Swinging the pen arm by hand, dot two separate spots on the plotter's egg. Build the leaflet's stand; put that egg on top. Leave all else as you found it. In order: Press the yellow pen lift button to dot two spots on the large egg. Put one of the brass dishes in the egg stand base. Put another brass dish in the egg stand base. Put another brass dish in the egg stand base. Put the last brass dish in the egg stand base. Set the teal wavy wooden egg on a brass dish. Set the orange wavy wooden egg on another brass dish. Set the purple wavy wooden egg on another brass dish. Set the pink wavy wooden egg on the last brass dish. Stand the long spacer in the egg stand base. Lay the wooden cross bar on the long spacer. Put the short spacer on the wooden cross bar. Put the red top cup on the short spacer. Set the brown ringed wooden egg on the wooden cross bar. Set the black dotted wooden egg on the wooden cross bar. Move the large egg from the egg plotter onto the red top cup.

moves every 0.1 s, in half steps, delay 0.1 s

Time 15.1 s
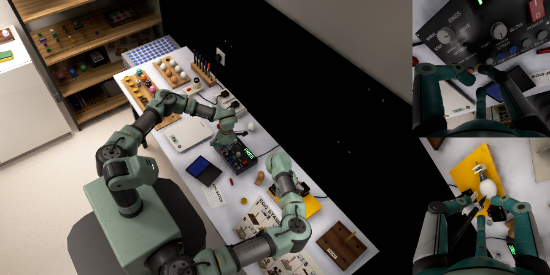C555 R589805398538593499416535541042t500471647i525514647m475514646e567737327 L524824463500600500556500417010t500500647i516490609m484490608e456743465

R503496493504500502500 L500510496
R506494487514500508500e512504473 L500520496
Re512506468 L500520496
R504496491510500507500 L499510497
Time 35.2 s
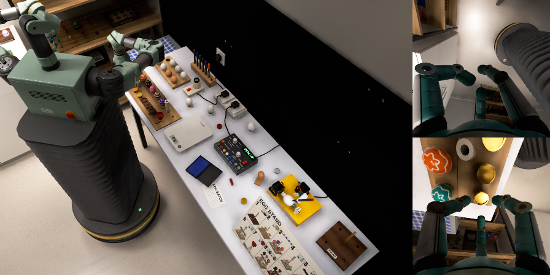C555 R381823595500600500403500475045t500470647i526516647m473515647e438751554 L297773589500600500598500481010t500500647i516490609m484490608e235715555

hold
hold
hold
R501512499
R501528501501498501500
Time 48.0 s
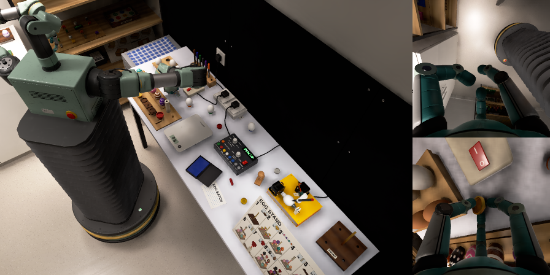C555 R456835570515594531459535416022t500481647i517509647m483510646e489746506 L297773589500600500598500481010t500500647i516490609m484490608e235715555

Rt500505500i495498500m504498500
Rt500505500i495498500m504498500
Rt500505500i495497500m504498500
Rt500501500i499499500m501499500
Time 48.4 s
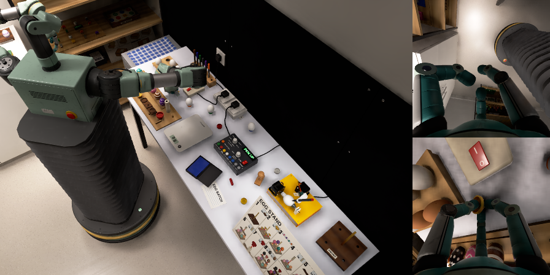C555 R456835570515594531459535416012t500487647i512507647m487508647e489746506 L297773589500600500598500481010t500500647i516490609m484490608e235715555

Rt500503498i496496497m504497497
Rt500507496i492494494m508494495
R500492497t500508496i491494494m509494495
R500482497i492494495
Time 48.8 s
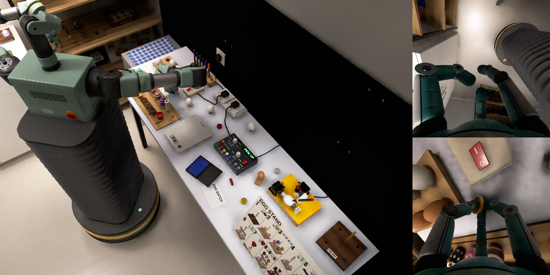C555 R456835570515594531459535416007t500488647i509506646m490506645e489746506 L297773589500600500598500481010t500500647i516490609m484490608e235715555

R500470497
R500462500t500508496m505496497
R499458499
R500458500
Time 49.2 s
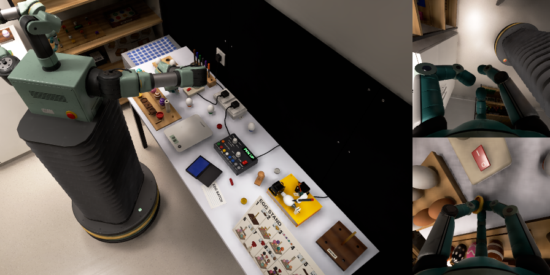C555 R456832570515594531459535416006t500488646i508506645m491506645e490744506 L297773589500600500598500481010t500500647i516490609m484490608e235715555

R500466497
R499476499
hold
hold
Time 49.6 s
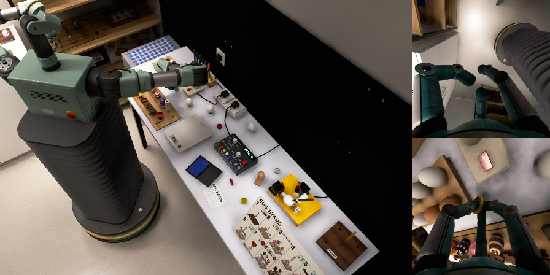C555 R456826570515594531459535416006t500488646i508506645m491506645e491742505 L297773589500600500598500481010t500500647i516490609m484490608e235715555

hold
Ri494494496m505495497
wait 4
R499498499
hold
hold
R493488504500516500500i495493496
R487480507500536503500
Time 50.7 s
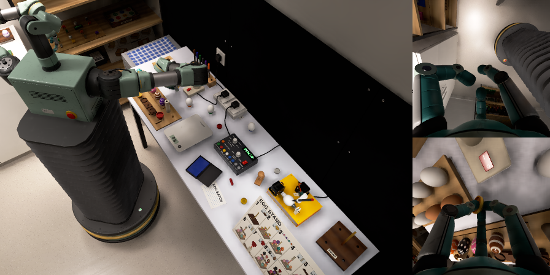C555 R456826570515594531459535416006t500488646i508506645m491506645e491742505 L297773589500600500598500481010t500500647i516490609m484490608e235715555

R480468513501556504500
R474464516501570504500
R471460519501578504500e467496568
R471458519501582504500
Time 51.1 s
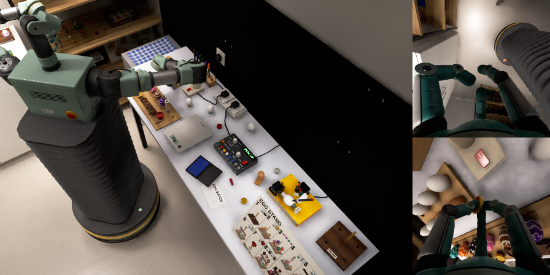C555 R453823572520594527440534428005t500488646i508505645m492506645e489742510 L297773589500600500598500481010t500500647i516490609m484490608e235715555

R472456520500584506500
R471456519498584504500
R471456519498584504500
R472456520498584504500
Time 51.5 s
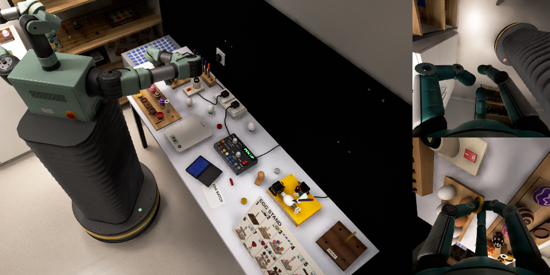C555 R449817575527595517414532461005t500488646i508505645m492506645e484741520 L297773589500600500598500481010t500500647i516490609m484490608e235714555

R472458520498584507500
R472456520498584507500
R472458520498584507500
R474458519497582506500
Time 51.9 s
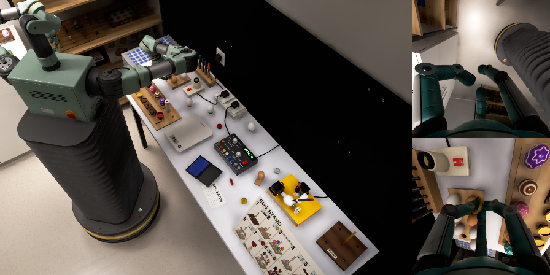C555 R445811578529596503404529502005t500488646i508505645m492506645e478741528 L297773589500600500598500481010t500500647i516490609m484490608e235715555

R477462516497574506500t500509496i495493497m504495497
R480466513497562506500
R485476508498542504500
R493486504500524503500
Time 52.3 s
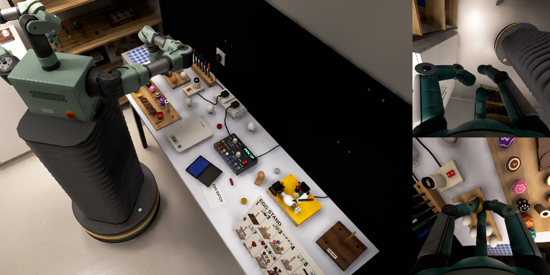C555 R441805580525596490412526539005t500488647i508505646m492505645e474740533 L297773589500600500598500481010t500500647i516490609m484490608e235714555

hold
hold
hold
hold
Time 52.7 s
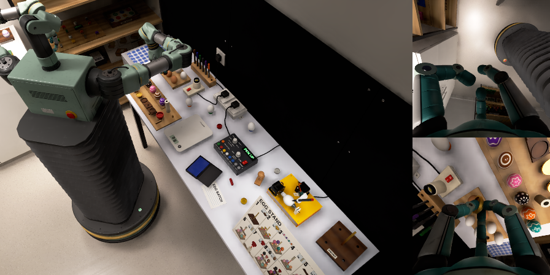C555 R440803581522597488416525549005t500488647i508505646m492505645e473740534 L297773589500600500598500481010t500500647i516490609m484490608e235714555

Rm503495497
hold
hold
hold
B498498500
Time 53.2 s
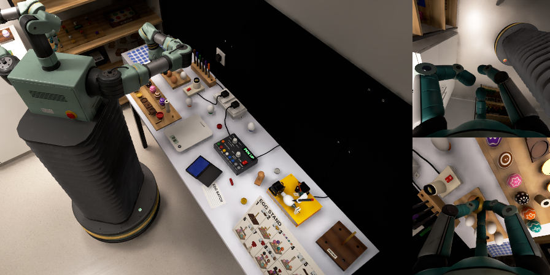C555 R440804581522597488416525548005t500488647i508505646m491505645e473740534 L297773589500600500598500481010t500500647i516490609m484490608e235714555

B494494500
B487487500
B480480500
Rm502495498 B472473500
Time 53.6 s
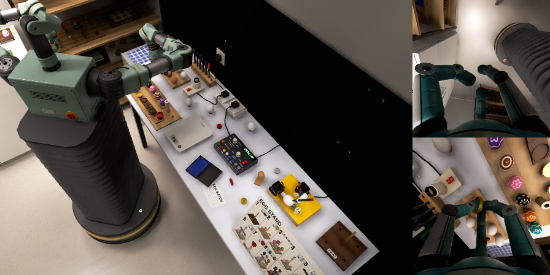C555 R442804579523597487416526548005t500488647i508505646m491505645e475740531 L298774587501600500598499481010t500500647i516490609m484490608e237714552

R508496490 B466467500
B461461500
B457457500
B454454500
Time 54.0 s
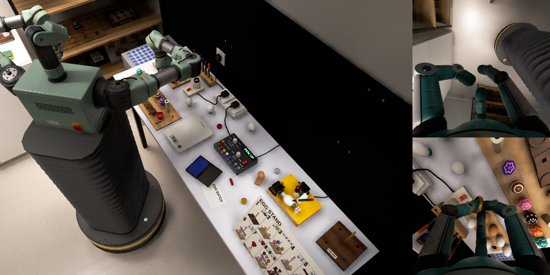C555 R453803562522597488416526548006t500488647i508505646m491505645e486740515 L310773570500600500598500481010t500500647i516490609m484490608e248714537

B452452500
B450450500
R500498497 B449450500
B450451500
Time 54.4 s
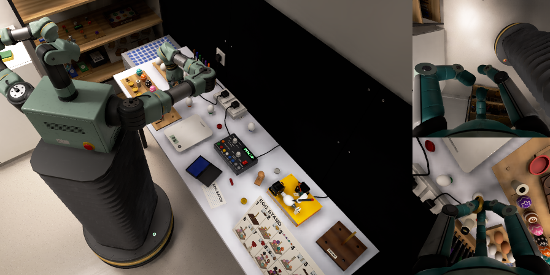C555 R469804539522597487416526548006t500488647i508505646m491505645e501740492 L326773547500600500598500481010t500500647i516490609m484490608e263714513

B452452500
B455455500
B459459500
B464464500
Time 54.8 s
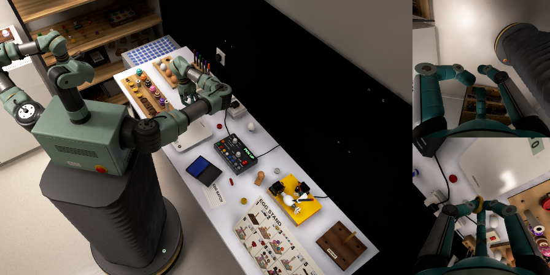C555 R485803515522597488416525548006t500488647i508505646m491505645e517740469 L342773523500600500598500481010t500500647i516490609m483490608e280715490

B469469500
B475476500
B482482500
B489489500
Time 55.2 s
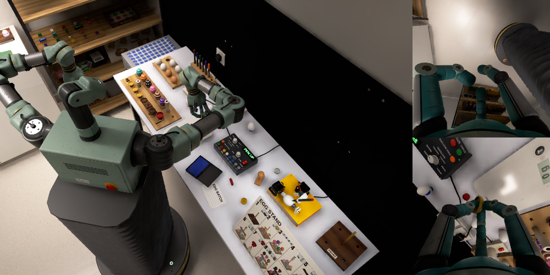C555 R496804499522597488416525548006t500488647i508505646m491505645e528740453 L353773508500600500598500481010t500500647i516490609m484490608e290715474

Rt500510495m501496499
hold
hold
hold
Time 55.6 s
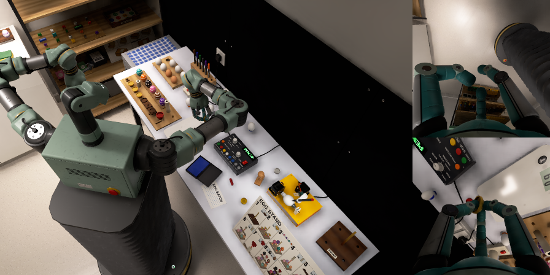C555 R498804496522597488416525548006t500488647i508505646m491505645e530740450 L355773505500600500598500481010t500500647i516490609m484490608e293715471

hold
hold
hold
hold
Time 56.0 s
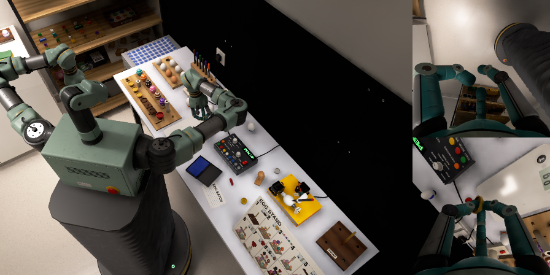C555 R498804496522597488416525548006t500488647i508505646m491505645e530740450 L355773505500600500598500481010t500500647i516490609m484490608e292714471

hold
hold
hold
hold
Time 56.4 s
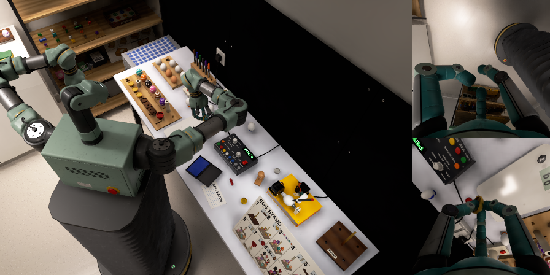C555 R498804497522597488416525548006t500488647i508505646m491505645e530740450 L355773505500600500598500481010t500500647i516490609m484490608e292714471

R490512504499500496500
R475530514495500491500e460502539
R456554526491500484500e428504566
R442570537488502478500e399508585
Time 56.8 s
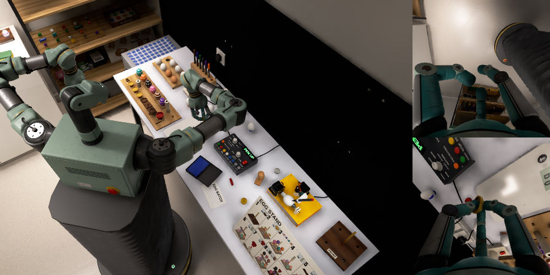C555 R497805497524596487417527548006t500488647i508505646m491505645e528740452 L355773505500600500598500481010t500500647i516490609m484490608e292714471

R432582541486502475500e376526586
R430586542486502475500e362532583
R442582534490500480500e375536565
R459574524494500484500
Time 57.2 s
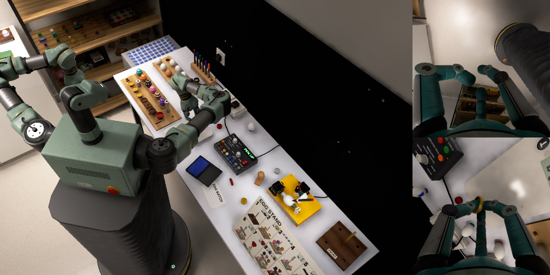C555 R487817503534592479421540546006t500488647i508505646m491505645e512743464 L355773505500600500598500481010t500500647i516490609m484490608e292714471

R477560510
R490544504
R497526500
hold
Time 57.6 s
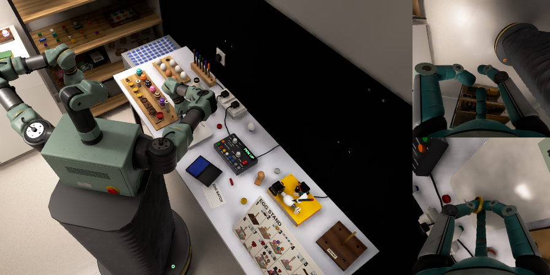C555 R482828506541588476424547545006t500488647i508505646m491505645e500748469 L354773505500600500598500481010t500500647i516490609m484490608e292715471

hold
hold
hold
R501498499t500507496i497495497m501497499
Rt500503499i499498499m500499500
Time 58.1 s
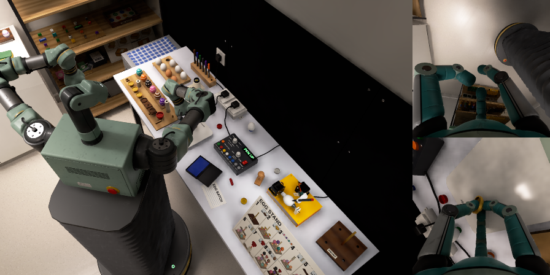C555 R482830506541588476424547545006t500488647i508505646m491505645e499749469 L354773505500600500598500481010t500500647i516490609m484490608e292715471

Rt500499500i501500500m499500500
Rt500498500i502501500m498501500
Rt500497500i503501500m497502500
Rt500496500i504502500m496502500
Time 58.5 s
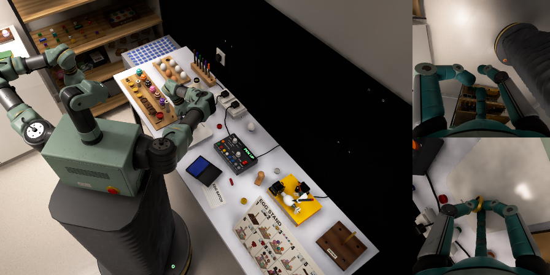C555 R482830506541588476424547545009t500486647i509506646m490506645e499750469 L354773505500600500598500481010t500500647i516490609m484490608e292715471

Rt500493500i509505501m492504501
hold
Rm495503501
hold
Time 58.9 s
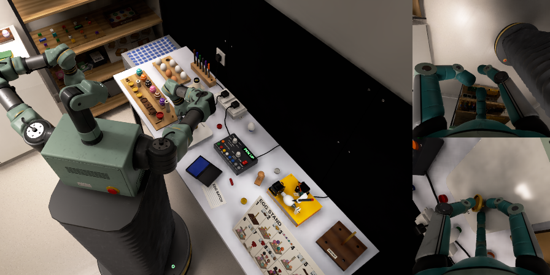C555 R482830506541588476424547545025t500479647i517510647m483510646e499749469 L354773505500600500598500481010t500500647i516490609m484490608e292715471

R500494497
R493484501
R488468505
R483454508
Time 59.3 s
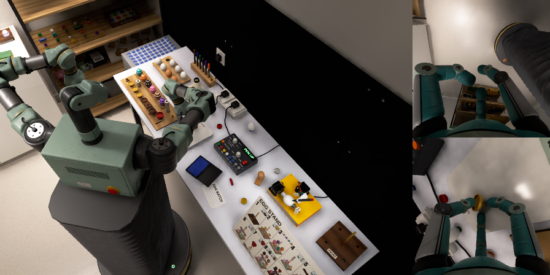C555 R482829507541588476424547545027t500478647i519511647m481511646e499749469 L354773505500600500598500481010t500500647i516490609m484490608e292715471

R481444509
R483442508
R486444505
R493458501
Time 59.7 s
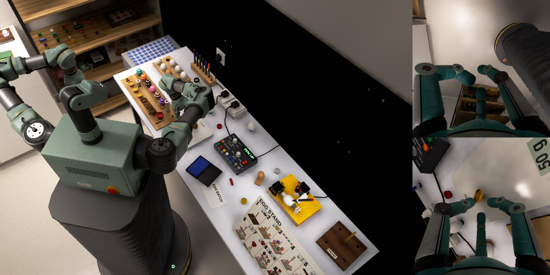C555 R479821508541588477424547545027t500478647i519511647m481511646e498744471 L354773505500600500598500481010t500500647i516490609m484490608e292715471

hold
hold
hold
hold
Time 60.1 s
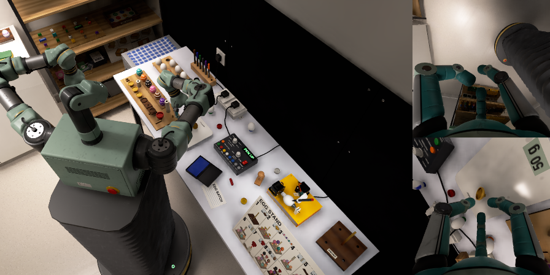C555 R478817509541588476424547545027t500478647i519511647m481511646e498741472 L354773505500600500598500481010t500500647i516490609m484490608e292715471

hold
R507498496507512507500t500492500i507504500m493504500
R515498492515524516500t500489500i510505500m491506500
R520500487523536528500
R526500484527544535500m495503500
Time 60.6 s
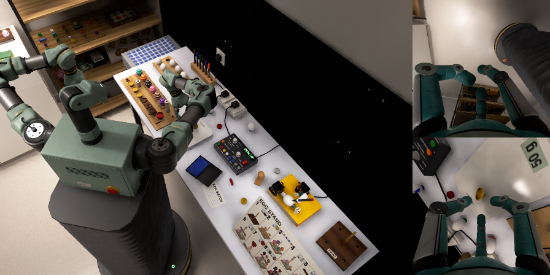C555 R479817508535591477425542552043t500470647i525515647m475515646e500742471 L354773505501600500598499481010t500500647i516490609m483490608e292715471

R529502481529550541500
R530500483529552544500
R530502483528552548500
R530500483526552549500
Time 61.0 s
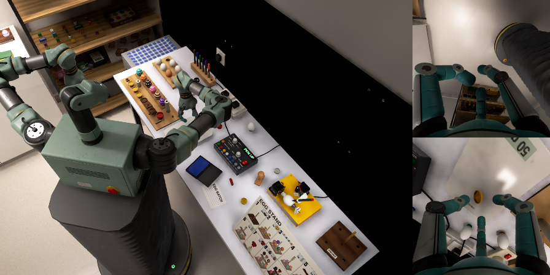C555 R482818506510598486435518574049t500467647i528516647m472516647e516747460 L355773505500600500598500481010t500500647i516490609m484490608e292715471

R530502483525550551500
R530502483525550551500
R532502482523548552500
R532502482523548555500
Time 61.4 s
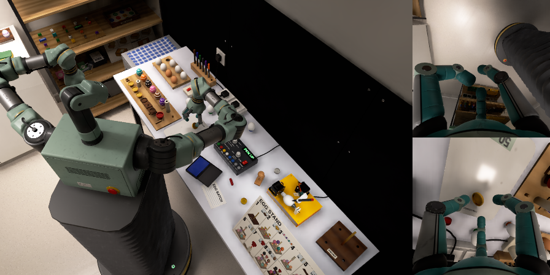C555 R485819504482598500456492590049t500467647i529516647m472516647e529756445 L355773505500600500598500481010t500500647i516490609m484490608e292715471

R531502480522546556500
R529504481522544556500
R529504481521542559500
R528506483519538559500
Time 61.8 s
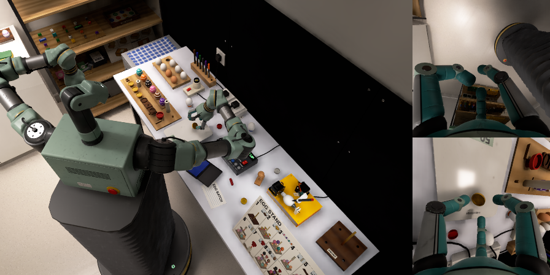C555 R489820502456588517484473595049t500467647i529516647m472516647e537765427 L355773505500600500598500481010t500500647i516490609m484490608e292715471

R526512484516532550500
R520520490511524539500
R513518494509514524500
hold
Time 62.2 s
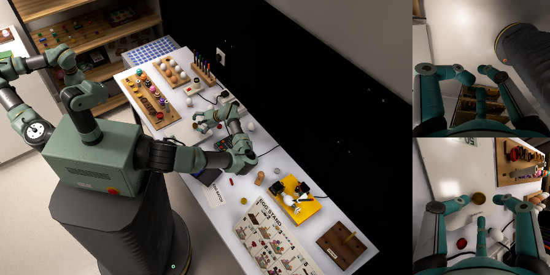C555 R492821501439572532508465593049t500467647i529516647m472516647e539772413 L355773505500600500598500481010t500500647i516490609m484490608e292715471

hold
R500500497
hold
hold
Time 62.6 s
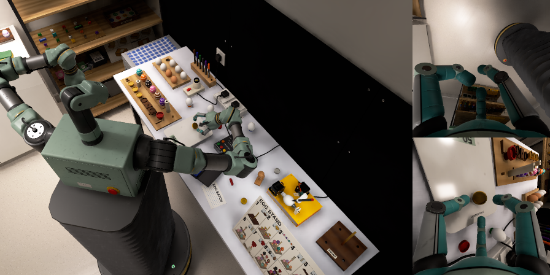C555 R493822501437569535511464593049t500467647i529516647m472516647e538774411 L355773505500600500598500481010t500500647i516490609m483490608e292715471

R489506502
R478516506499502499500
R470524511
R470528514
R471526513
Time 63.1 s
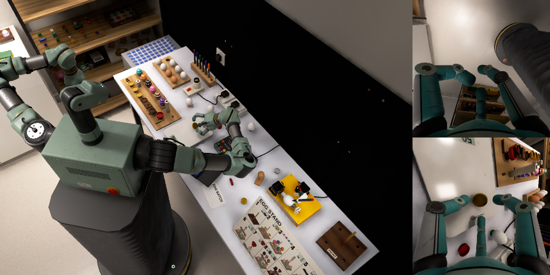C555 R491825502437570535511464593049t500467647i529516647m472516647e537775412 L355773505500600500598500481010t500500647i516490609m484490608e292715471

R475524512500500500500
R481516506
hold
hold
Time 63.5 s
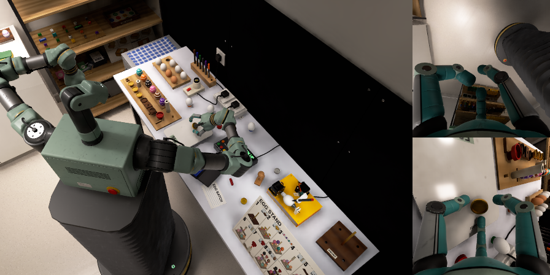C555 R486829504437570535511464593049t500468647i529516647m472516647e534778414 L355773505500600500598500481010t500500647i516490609m484490608e292715471

hold
R497502500
hold
Rt500503500i495498499m503498500
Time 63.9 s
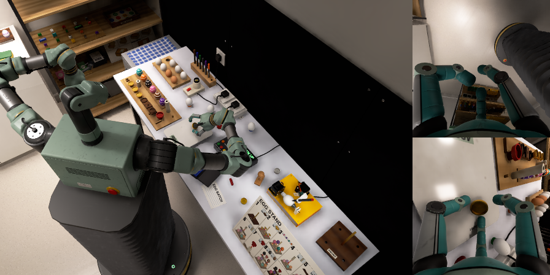C555 R486829504437570535511464593049t500469646i529516647m472516647e534778414 L355773505500600500598500481010t500500647i516490609m484490608e292715471

Rt500504500i495497500m504497500
Rt500504500
Rt500504500i496498500m504497500
Rt500504501i495497500m504498500
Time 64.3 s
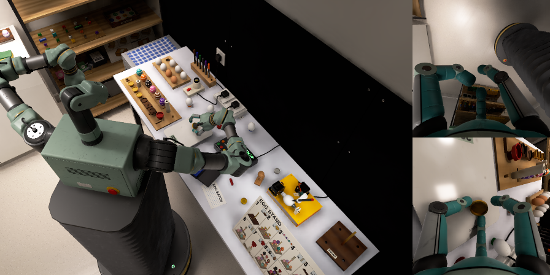C555 R486829504437570534511464593040t500473646i524514647m475514646e533779415 L355773505500600500598500481010t500500647i516490609m484490608e292715471

Ri495497500m504498500
Rt500498500i495497500m499500500
Ri495497500
Ri495497500
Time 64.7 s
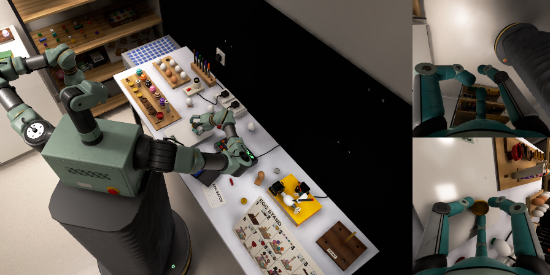C555 R486829504437570535511464593033t500475647i519511647m477514647e533779414 L355773505500600500598500481010t500500647i516490609m484490608e292715471

Rt500500501i499500499m501499499
Rt500504499i495497497m506496498
Rt500508497i491495495m510494496
R500496497t500509496i489494494m512493495
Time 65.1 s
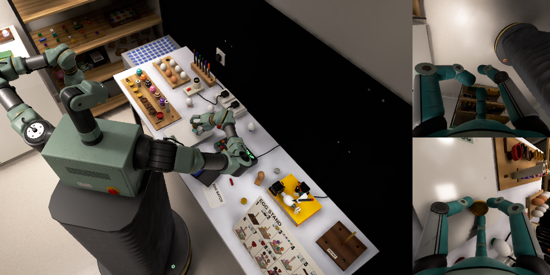C555 R486829504437570535511464593033t500474647i517510647m476514646e533779414 L355773505500600500598500481010t500500647i516490609m484490608e292715471

R499486499t500505498i493496497m508495497
R500474497
R499464499
R500460497
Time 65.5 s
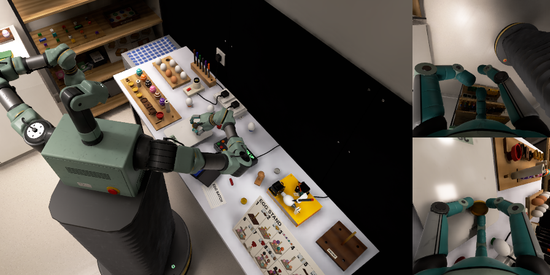C555 R486828504437570535511464593031t500475646i516509646m478513646e534778414 L355773505500600500598500481010t500500647i516490609m484490608e292715471

R500458497
R501460499
R500470500
hold
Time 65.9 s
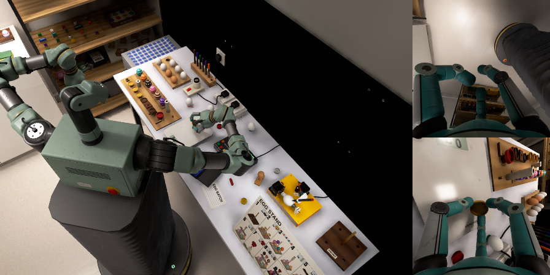C555 R486823504437570535511464593031t500475646i516509646m478513646e536776414 L355773505500600500598500481010t500500647i516490609m484490608e292715471

hold
hold
hold
R510486493504490499500
R523474490509476495500
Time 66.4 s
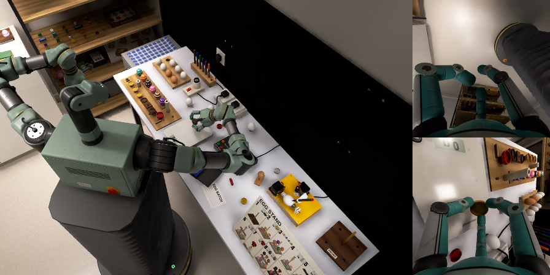C555 R486821504437570535511464593031t500475646i516509646m478513646e536775414 L355773505500600500598500481010t500500647i516490609m484490608e292715471

R540456482515460489500
R553444478521446484500
R561434474522436480500
R566428475524432476500
